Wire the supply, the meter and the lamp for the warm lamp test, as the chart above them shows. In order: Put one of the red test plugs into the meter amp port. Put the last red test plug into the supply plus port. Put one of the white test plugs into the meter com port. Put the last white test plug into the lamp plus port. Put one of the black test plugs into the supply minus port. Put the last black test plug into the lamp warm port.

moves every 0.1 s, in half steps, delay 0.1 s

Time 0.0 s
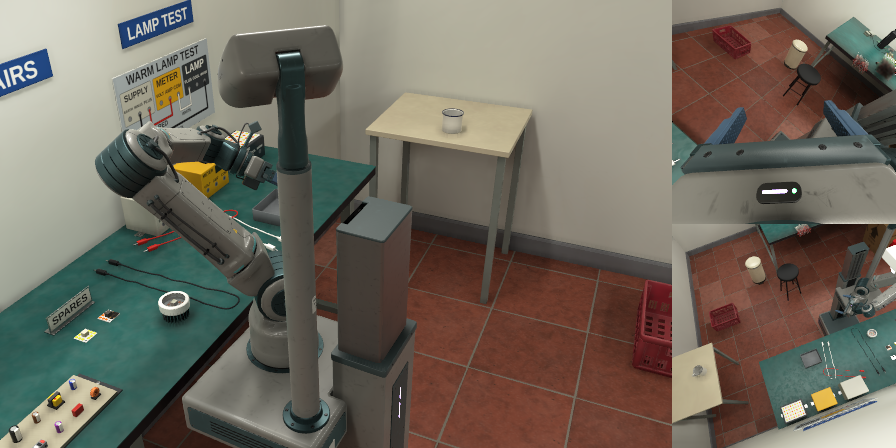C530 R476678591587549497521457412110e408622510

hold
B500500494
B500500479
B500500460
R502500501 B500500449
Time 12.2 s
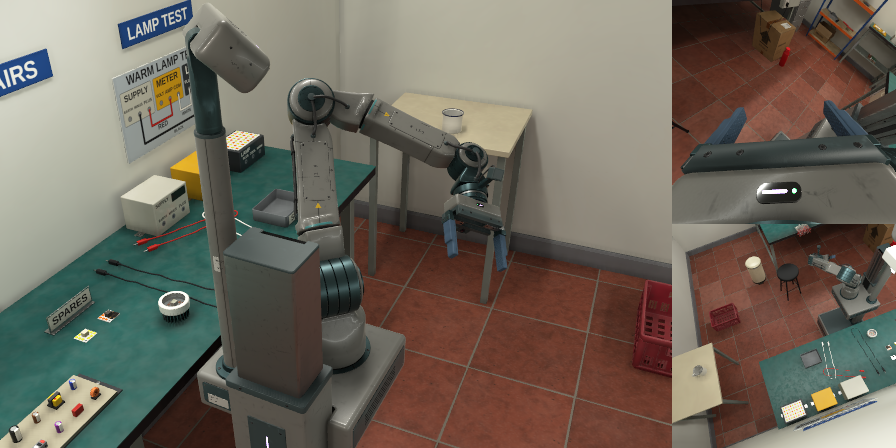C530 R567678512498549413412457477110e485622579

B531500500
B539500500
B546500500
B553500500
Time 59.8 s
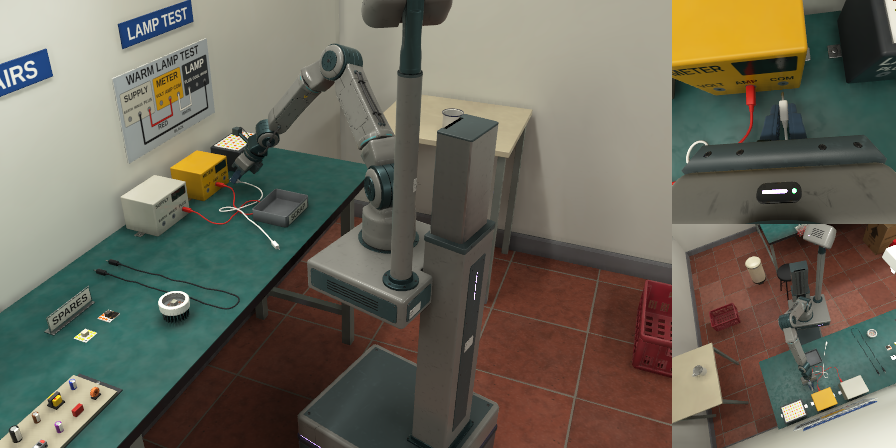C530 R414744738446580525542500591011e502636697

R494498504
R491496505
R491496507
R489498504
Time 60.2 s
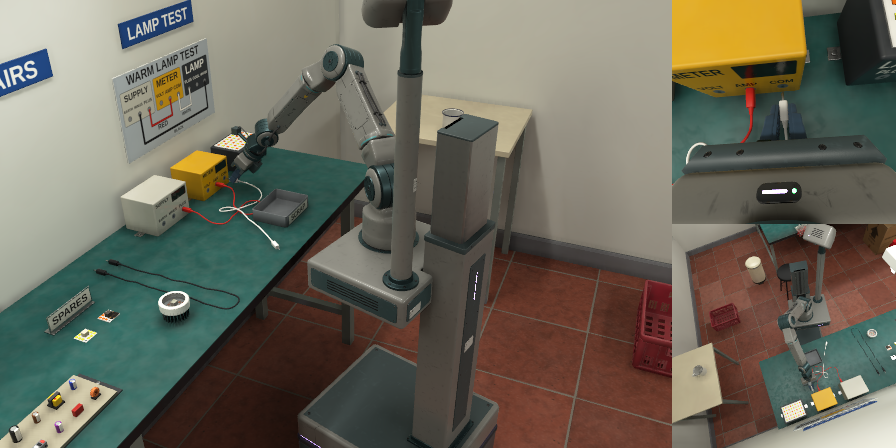C530 R413744738446581525542500591011e503637698

R489500504
R489500504
R489498506
R489498506500500500500
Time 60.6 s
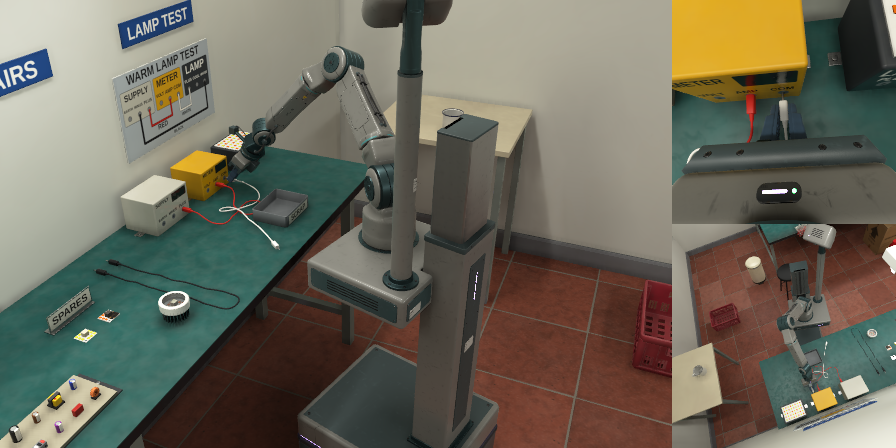C530 R411744739446581525542500591011e503639700

R487498505
R484498506
R483498508
R482498507
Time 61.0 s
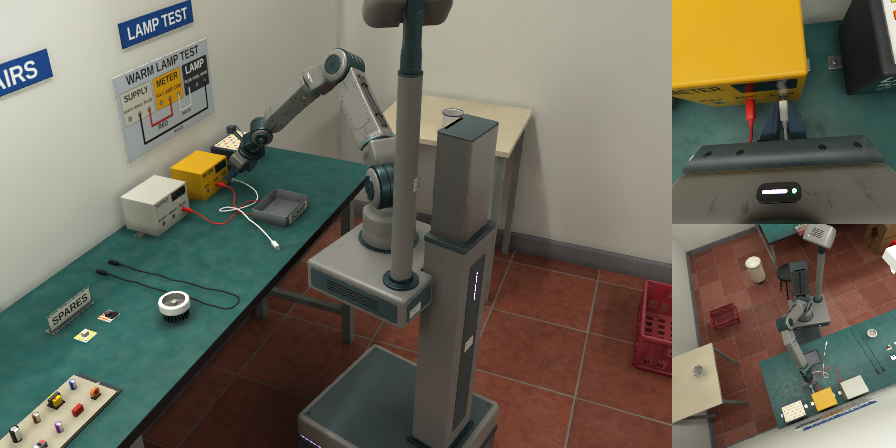C530 R409744740447581524542500591011e504641702

R479498508
R476498511
R478498510
R476498511
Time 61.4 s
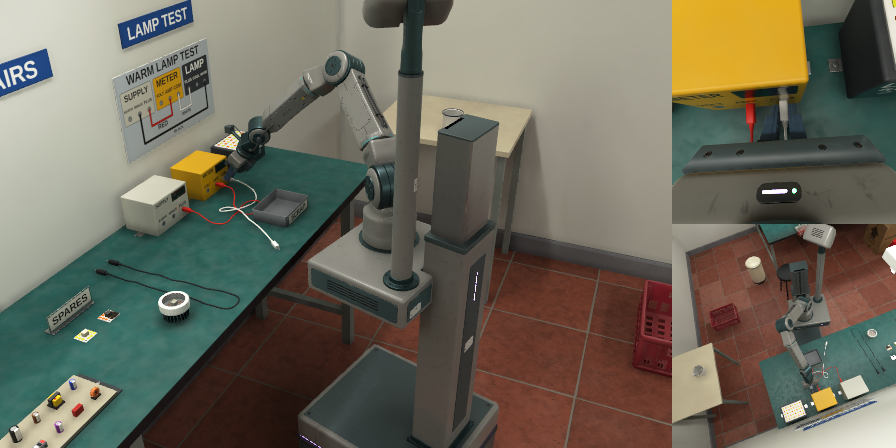C530 R408744741448582524542500591011e504643703

R470498513
R497502501502500501500
R500500500503500503500
hold
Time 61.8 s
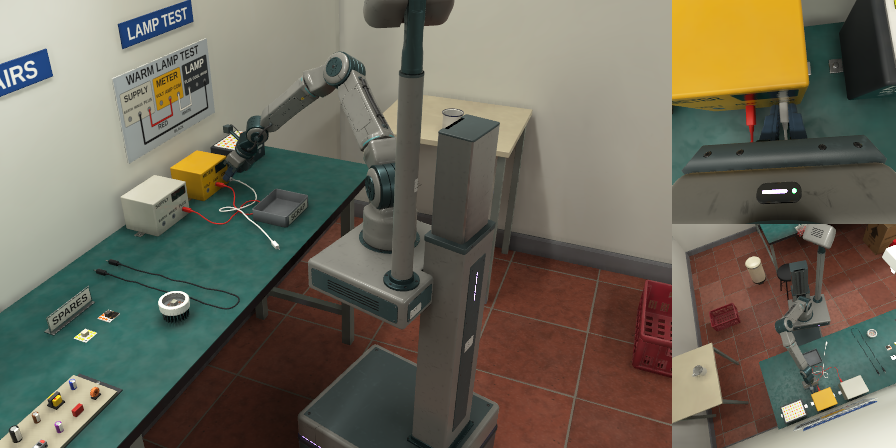C530 R407744741449582524542500591011e504643703

hold
hold
R500500500
R500498500499500502500
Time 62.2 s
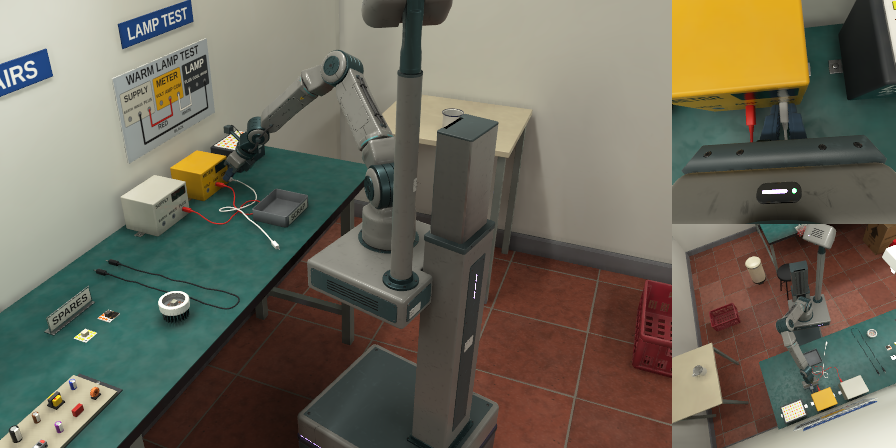C530 R407744741448582525542499591011e503642702

R501498498501500503500
R503498497501500503500
hold
hold
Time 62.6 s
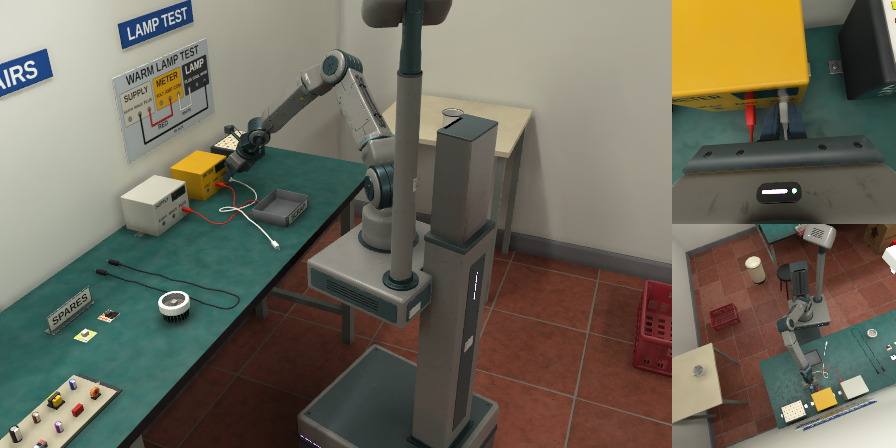C530 R407744741447581525542500591011e502642701

R500498500
hold
hold
hold
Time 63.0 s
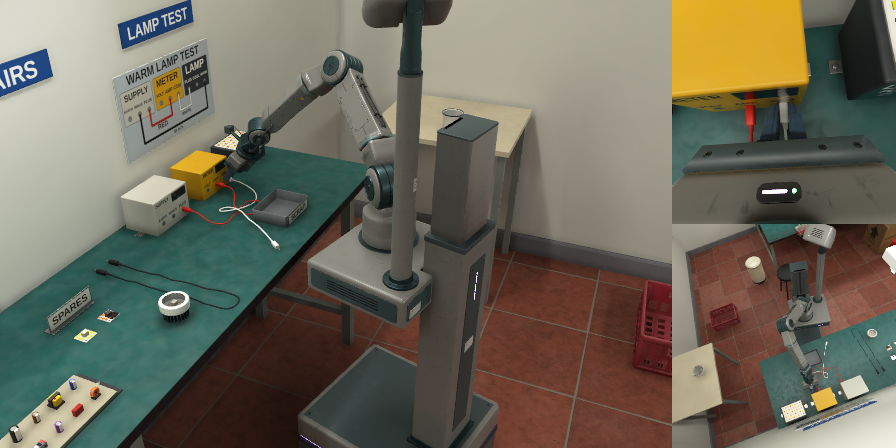C530 R407744741447581525542500591011e503642702

R500500500
hold
hold
hold
R500500500500500500515
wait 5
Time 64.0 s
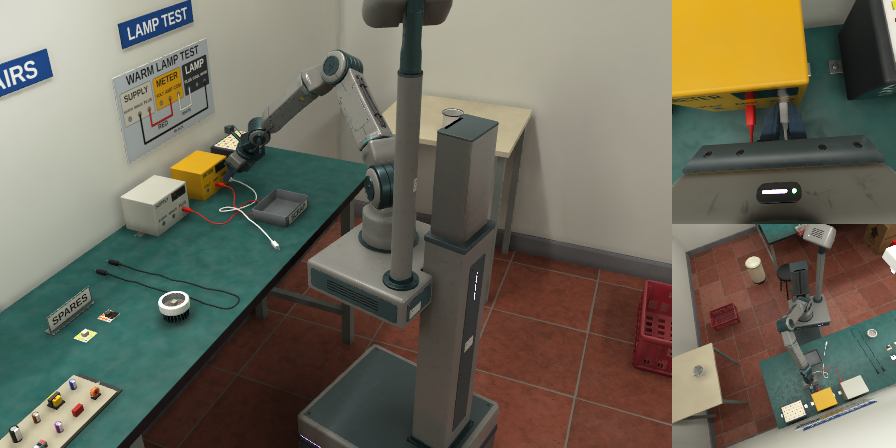C530 R407744741447581525542500591023e503642702

hold
R512486492500496500500
R527466483500488500500
R533460475500478500500
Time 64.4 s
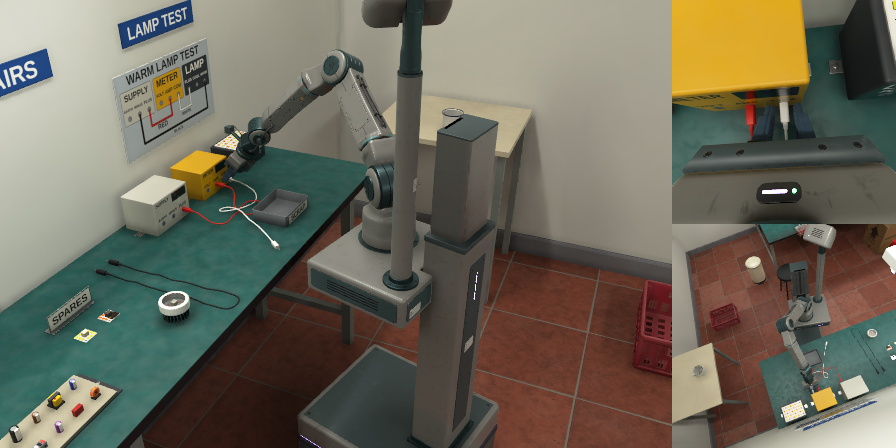C530 R408743740447581524541500591026e504641702

R528466471499470502530
R521476466499464502500
R521478461501460503500
R520482459501460503500
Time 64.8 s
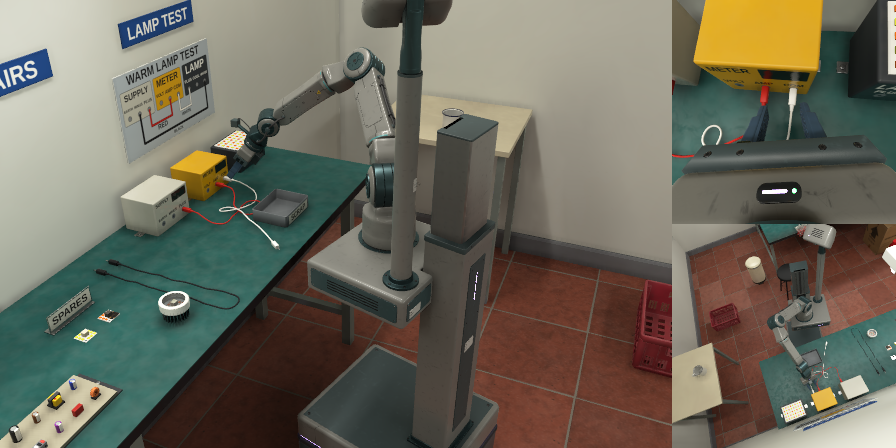C530 R414737734443581513523500597056e521644708

R517488455499460502500
R515492454500462500500
R514496452500462500500
R513498449500460500500
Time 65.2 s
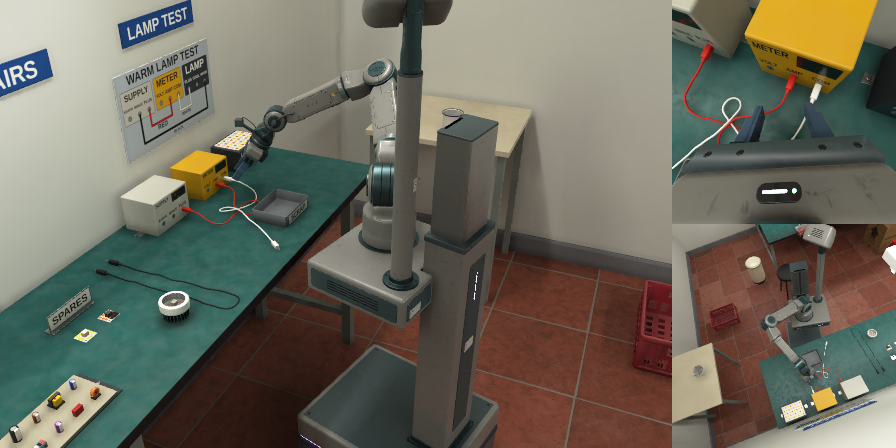C530 R418734725441580497494500600056e533654715

R514500452499460502500
R514500452499462502500
R516500453500462500500
R515498450500462500500
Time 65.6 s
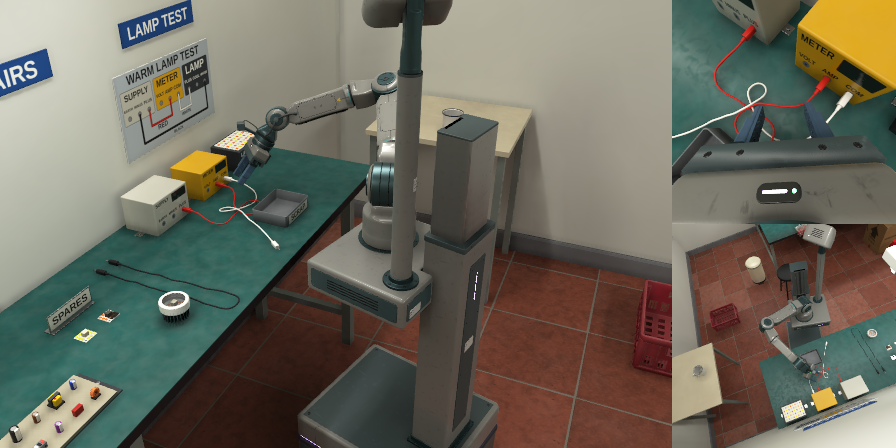C530 R420734716443580482470500595056e539665719

R516498453500462500500
R516498453500460500500
R516500453498460499500
R517500451498462499500
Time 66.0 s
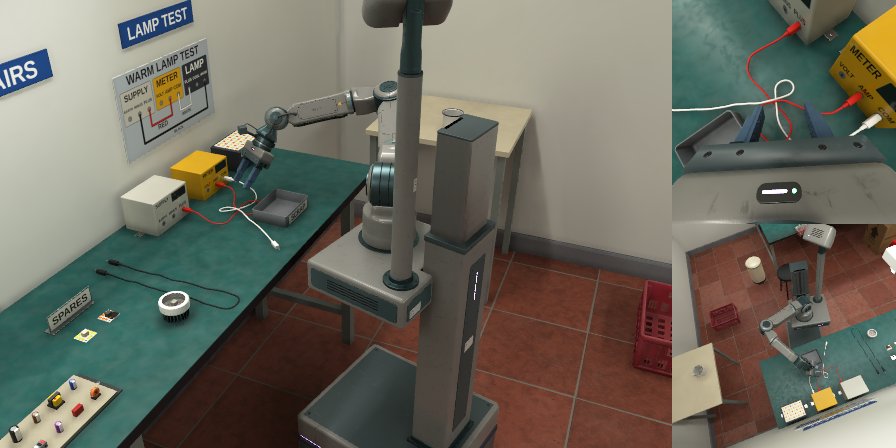C530 R424733704451580465441500581056e539672721

R517498451500462500500
R518498453500462500500
R518500453499462502500
R518500453499462502500
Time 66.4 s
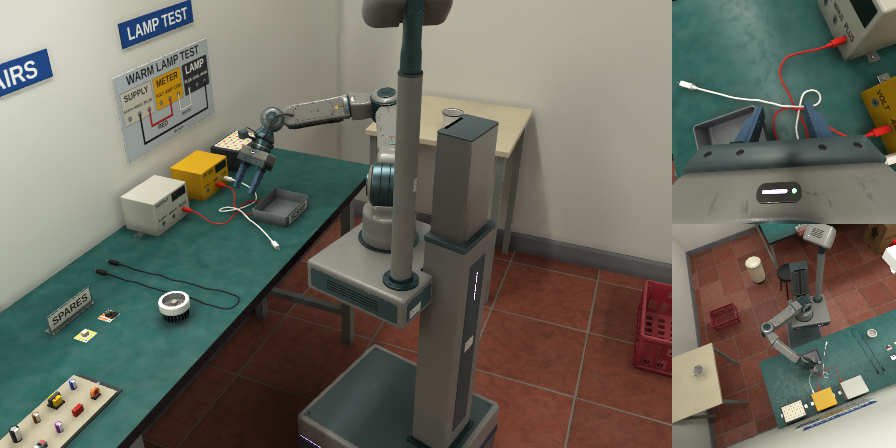C530 R428733694463580453421500562056e536677722

R518498453500460500500
R518498453498460499500
R519500456498462499500
R519500456500462500500
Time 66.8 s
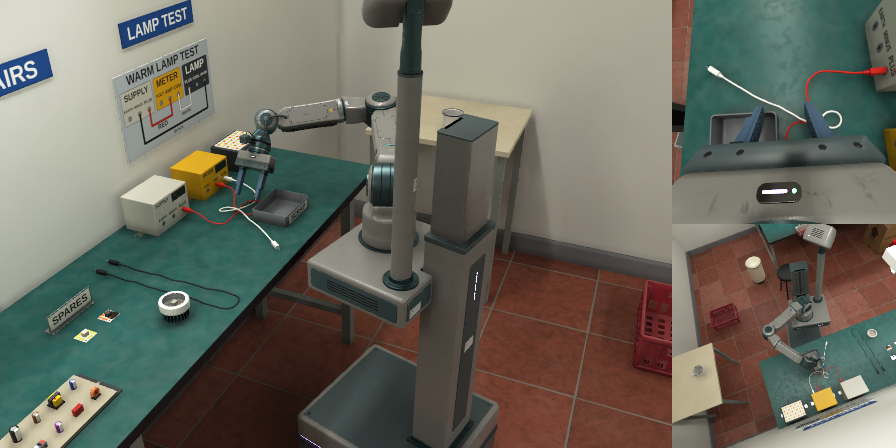C530 R431733684478579444407500537056e532681723

R520500454500462500500
R520500454500462500500
R519500456500462500500
R519500456500460500500
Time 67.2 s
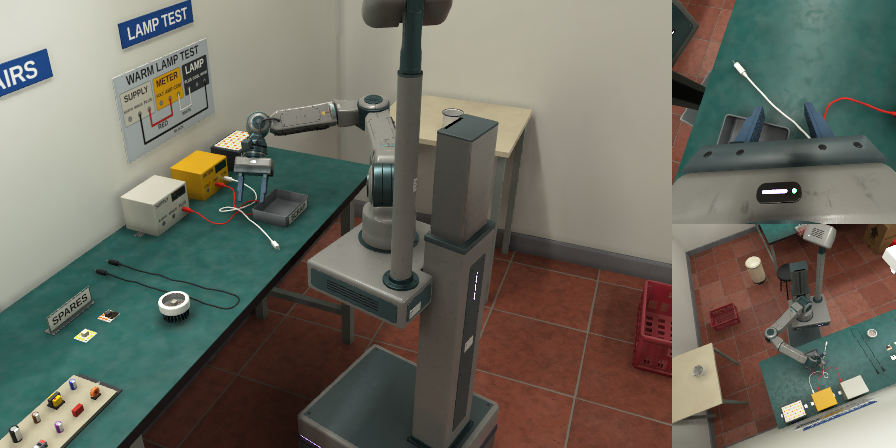C530 R435733676492579440401500514056e526683723

R519502456500460500500
R520502459500462500500
R520502459500462500500
R518504458498462499500
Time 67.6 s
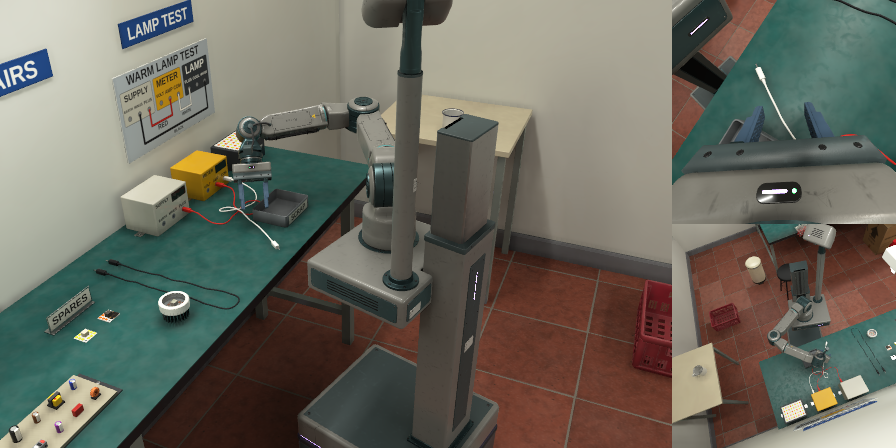C530 R439733667509579440401500485056e518684722

R517504460499462497500
R519504460501462498500
R519504460500462500500
R519506460500462500500
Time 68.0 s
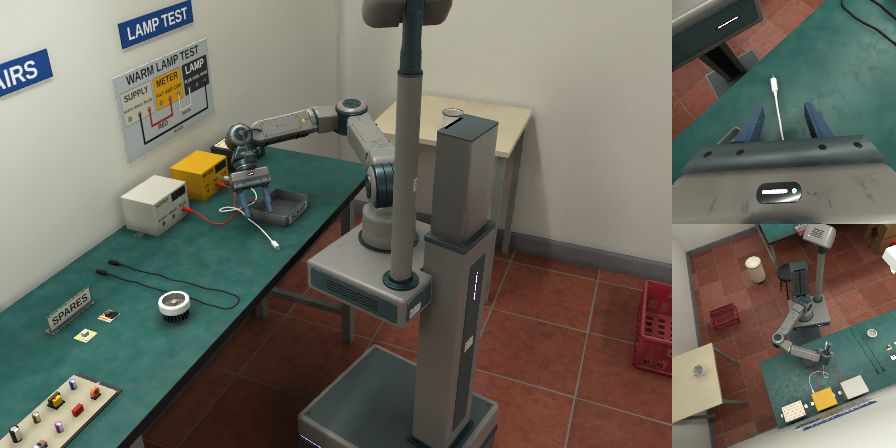C530 R443734657528579445411500455056e509685720

R519508460500462500500
R517508461500460500500
R518506464500462500500
R511504474500474500500
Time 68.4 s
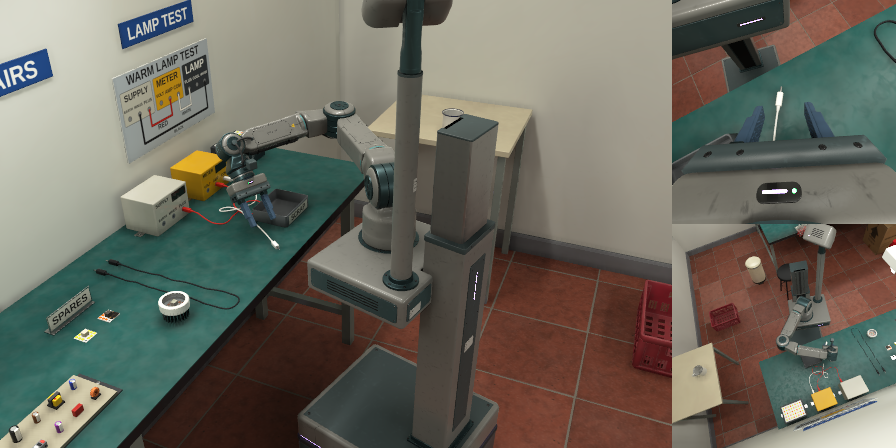C530 R447735649542579455427500432056e499685717

R505502489500488500500
hold
hold
R509512499502514501470
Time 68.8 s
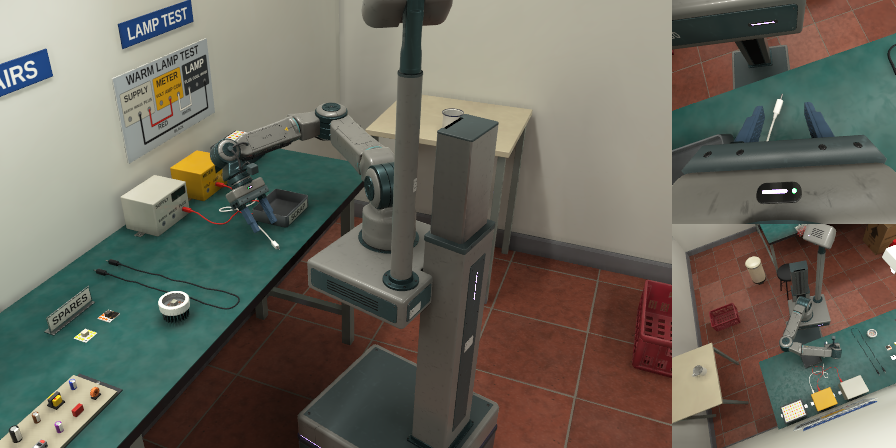C530 R448736645547579461436500423056e494686715

R516524498503526503500
R520530500505530504500
R518530499507532505500e549508517
R515530500507532505500
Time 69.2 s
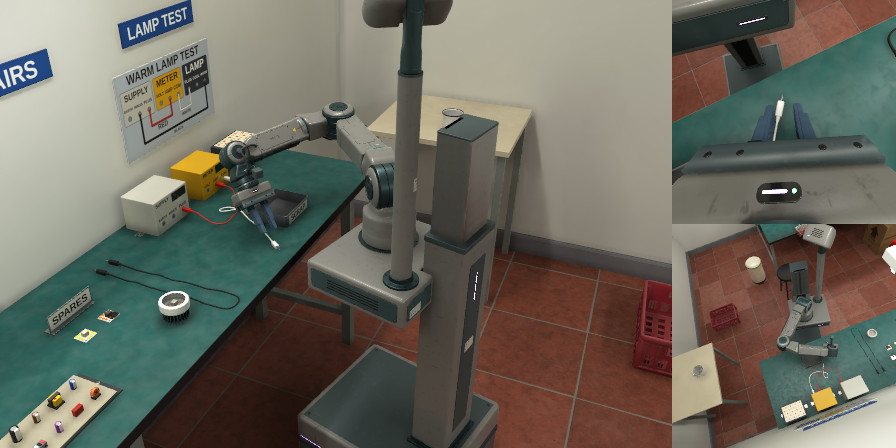C530 R450739645541580457427500431026e501686718

R515530500505530504500
R509534499503522503500
R505538498501512503500
R502528501502506501500
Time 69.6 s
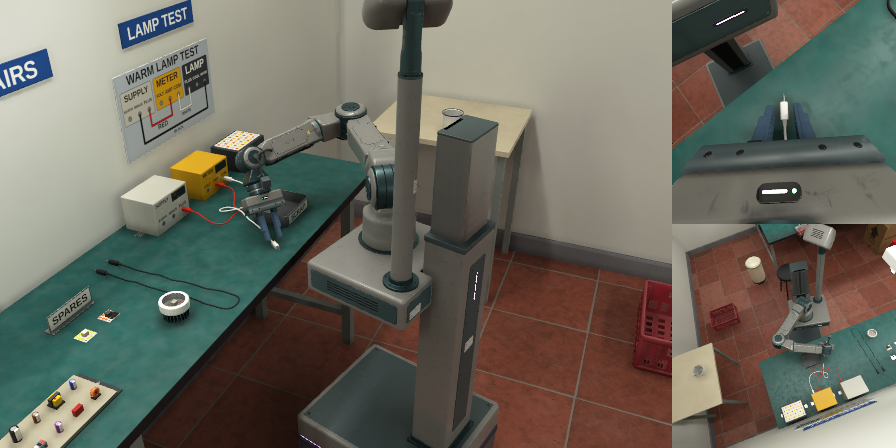C530 R454746645529583453414500449026e510688721

R502516501502502501500
R500508500
hold
R500502500500500500474
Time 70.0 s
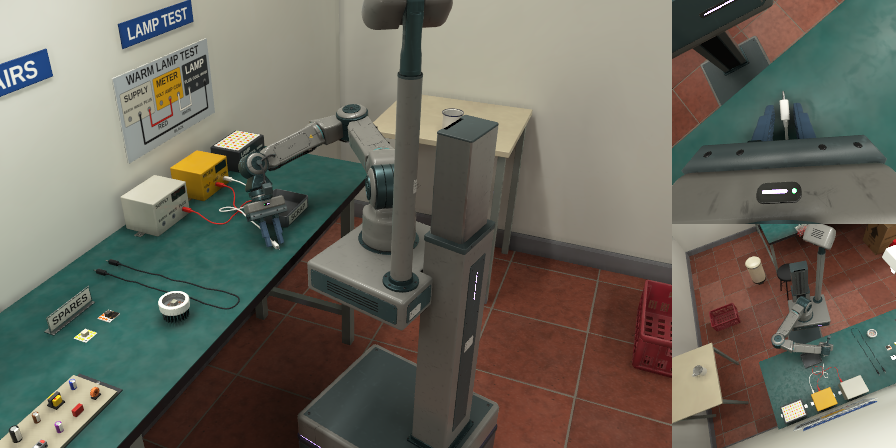C530 R454751645526584452412500452026e511689721

hold
hold
hold
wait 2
R495472511500508500500
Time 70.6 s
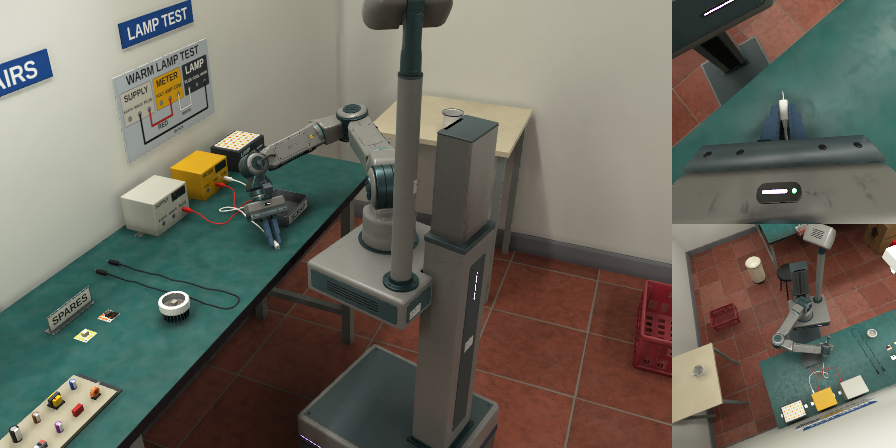C530 R454751645526584452412500452011e511689721

R492442523500520500500
R492424529500530500500e548460505
R491424531498536499500e554466506
R489424535498538499500
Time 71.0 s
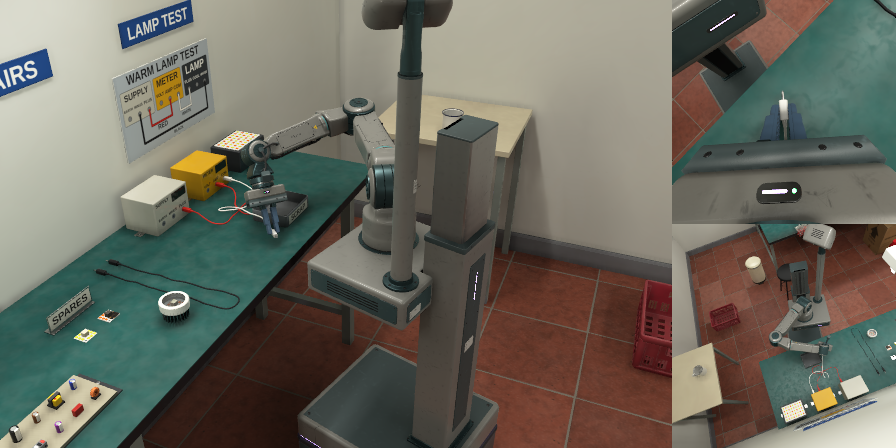C530 R453741649520584450407500464011e517684722

R490426539500538500500
R488430543500538500500
R487432546500538500500
R488436554500540500500
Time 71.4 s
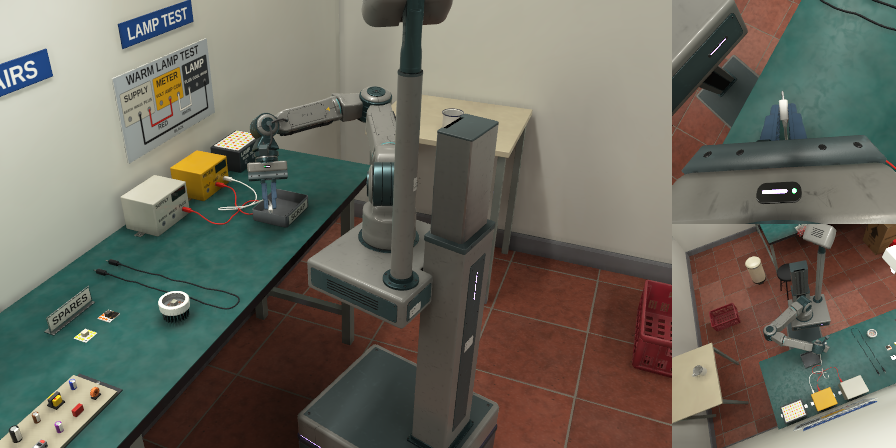C530 R451727656507584446401500487011e529675722

R488442558500540500500
R488450564500538500500
R485454570500538500500
R485462574500538500500
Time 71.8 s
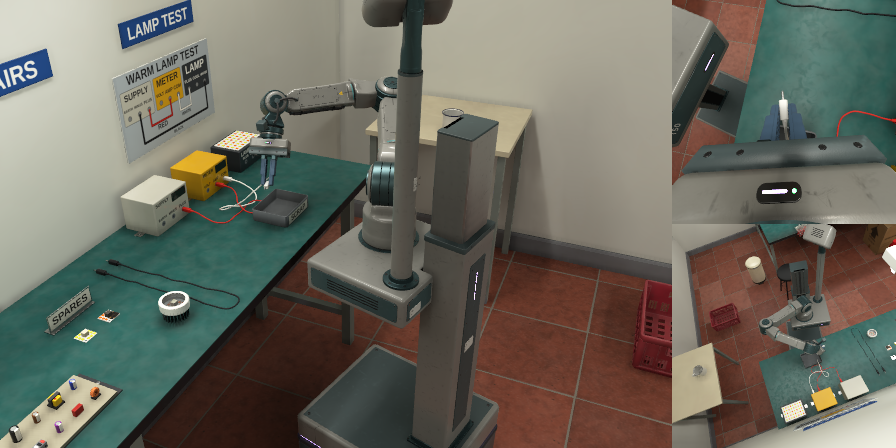C530 R448713669490584447402500519011e540667720

R486468579500538500500
R487478581500540500500
R486486583500540500500
R488492584500538500500
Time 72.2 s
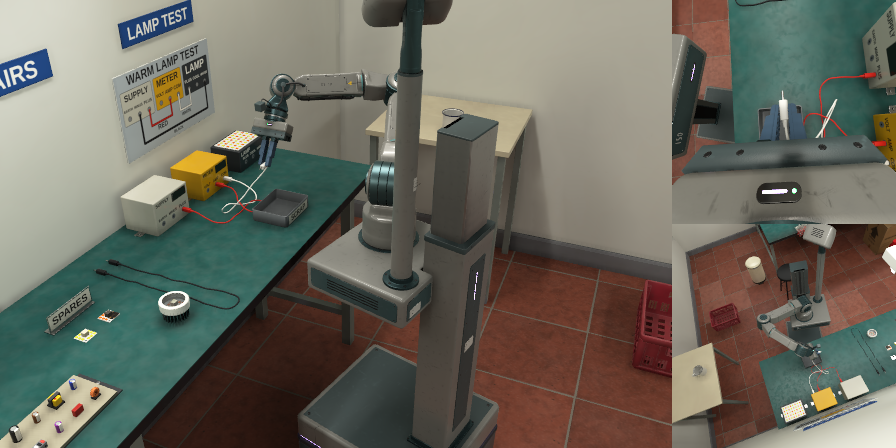C530 R445706686475584452411500546011e547663717

R486496588500538500500
R484504587500540500500
R484510587502540501500
R485516585502538501500
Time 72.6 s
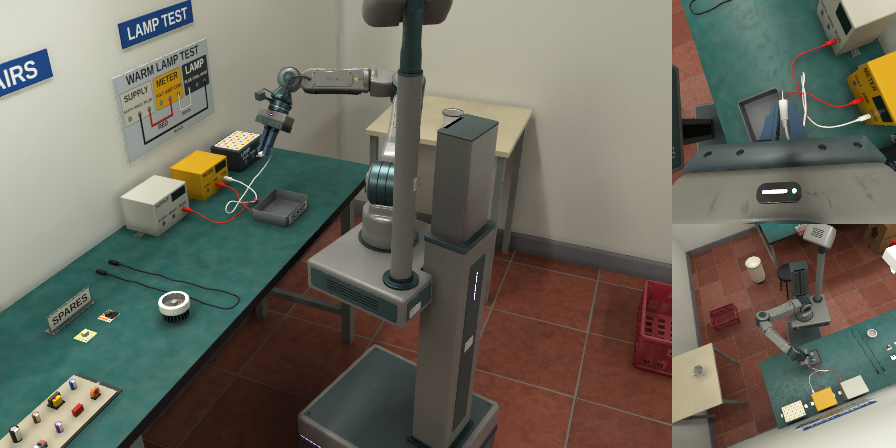C530 R443706704463584460428501569011e551661716

R484518582500538500500
R482526582500540500500
R482530582500540500500
R483536580500540500500
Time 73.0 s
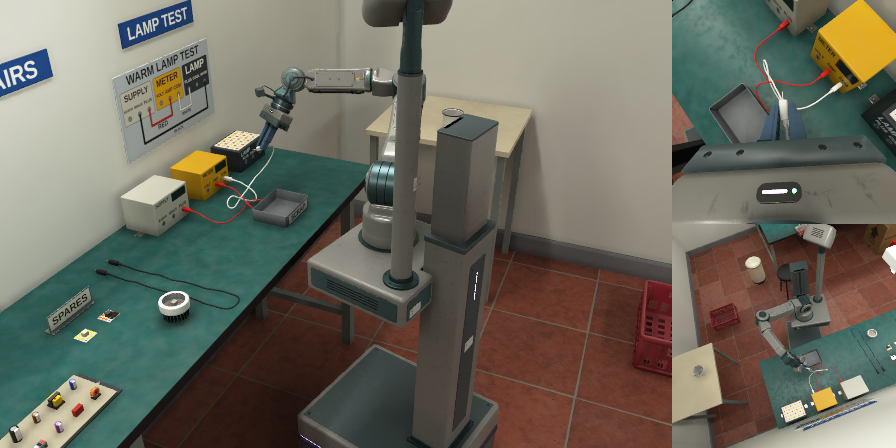C530 R439710721453584472450501587011e552660716

R483540575500540500500
R482546573502538501500
R483548571502538501500
R483552569500540500500
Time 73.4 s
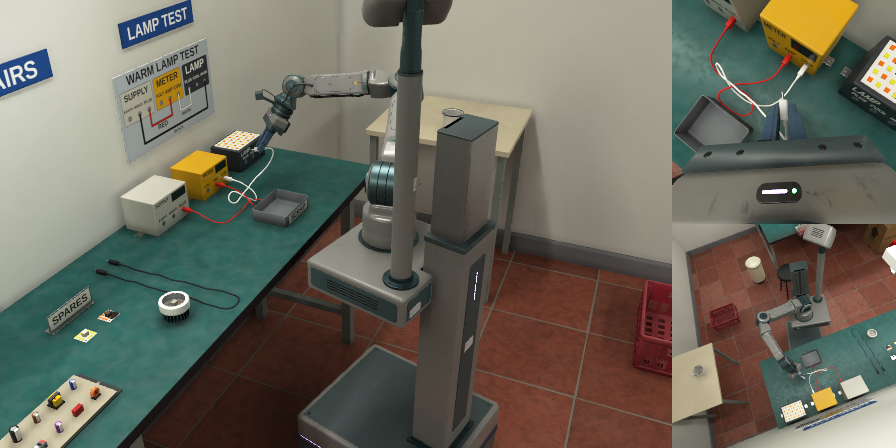C530 R436718738447584487476501597011e549661716

R484554567501540498500
R485556565501540498500
R483556565500538500500
R483556565502538501500
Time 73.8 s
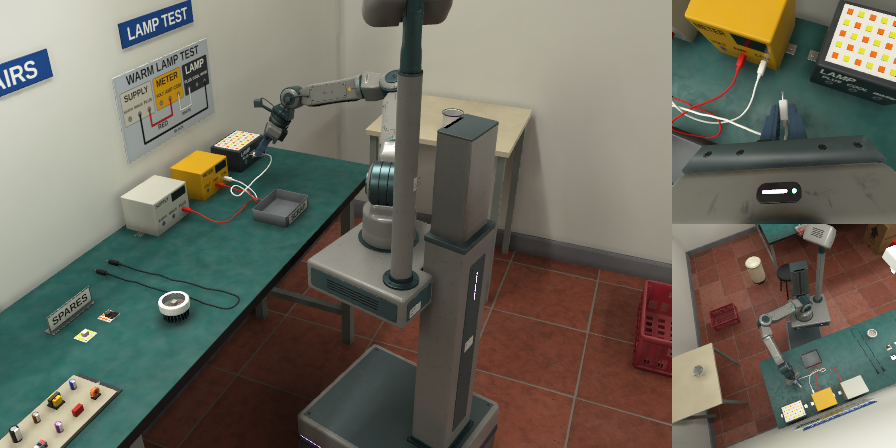C530 R433730752446584502505501600011e543661717

R486556564502540501500
R488550558500540500500
R490542548500536500500
R494524530501524498500
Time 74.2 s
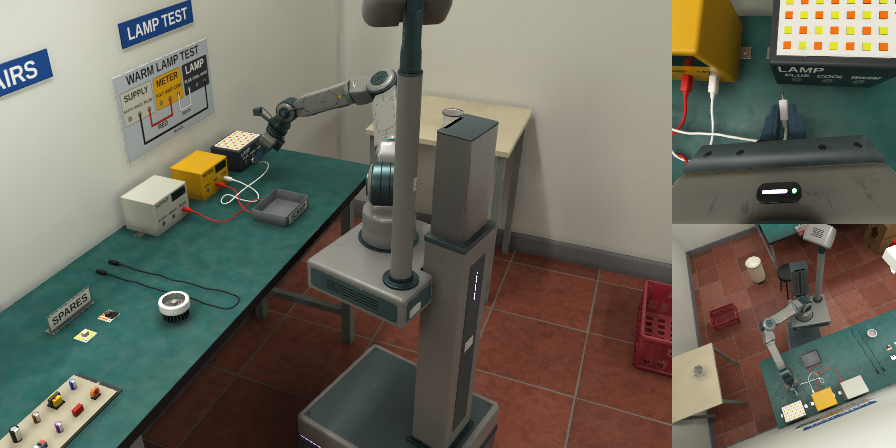C530 R430741765448584517533501594011e534662718

hold
hold
hold
R500502500
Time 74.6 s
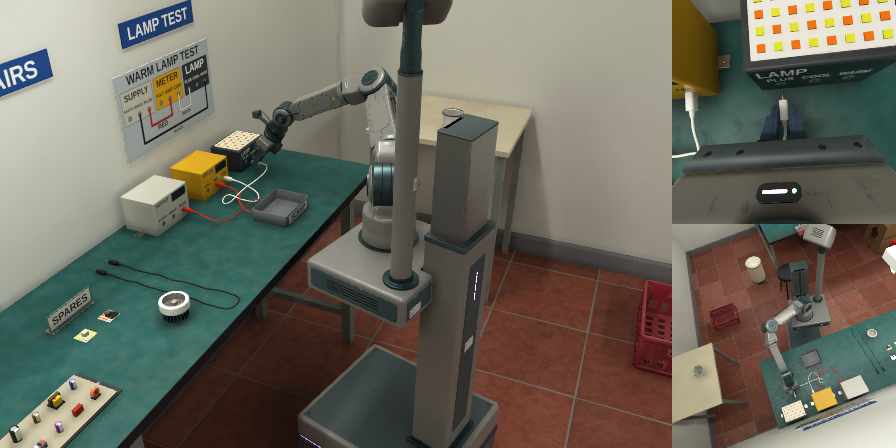C530 R429744769451584523543500590011e529661718

R497502501
R492504503
R489502504
R488502503
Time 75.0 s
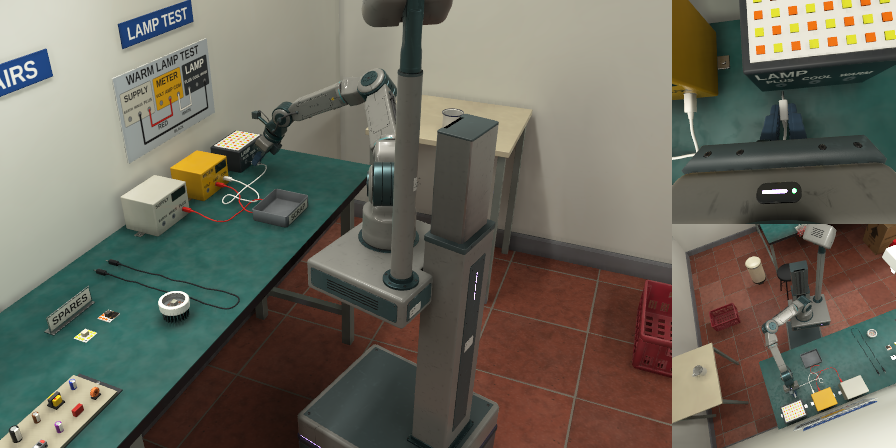C530 R428744770451584523542500591011e529662718

R489500504
R489500504
R489500504
R489500506
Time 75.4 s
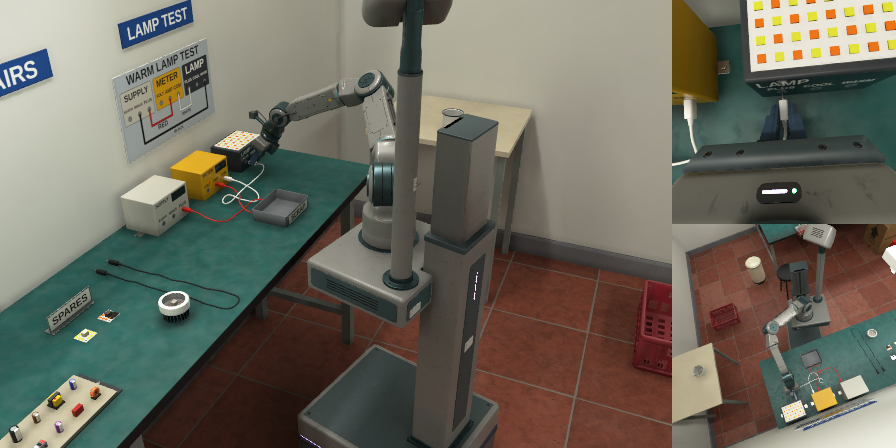C530 R426745770451584523542500591011e527663718

R489500506
R486500507
R483500508501500503500
R483500508
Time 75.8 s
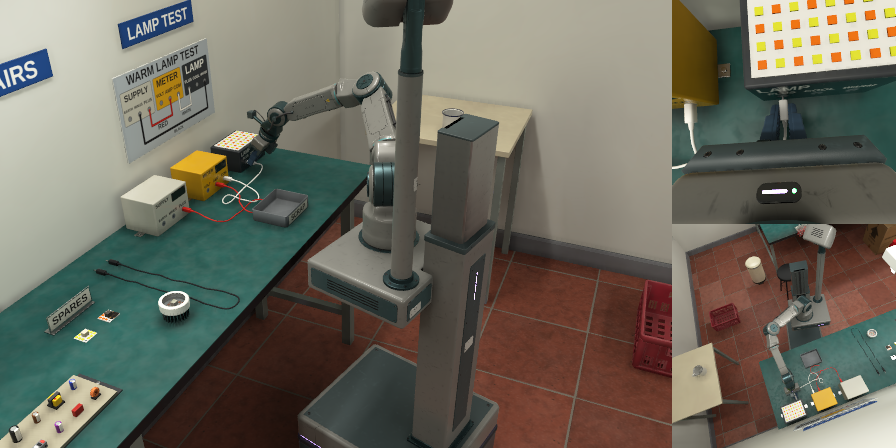C530 R425745771451584523542500591011e525664719

R480500511
R477500512
R475500513
R473500512
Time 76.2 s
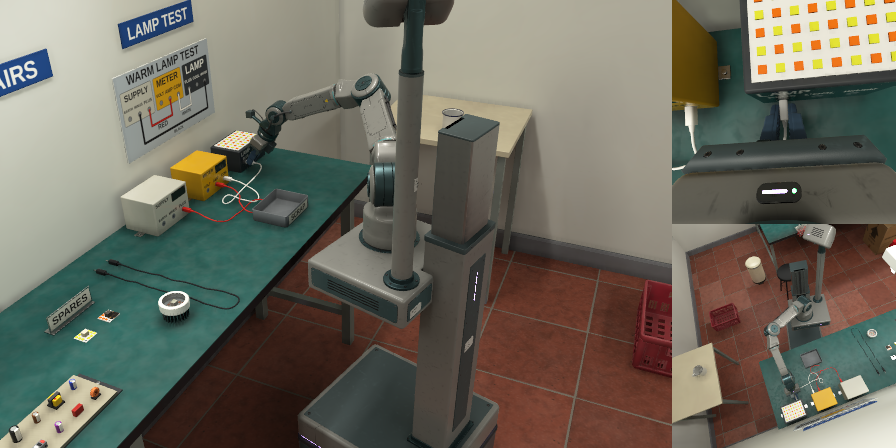C530 R424744771452585522542501591011e524666719

R497502501500500500500 B500500500
R497500501503500503500
hold
R497500501
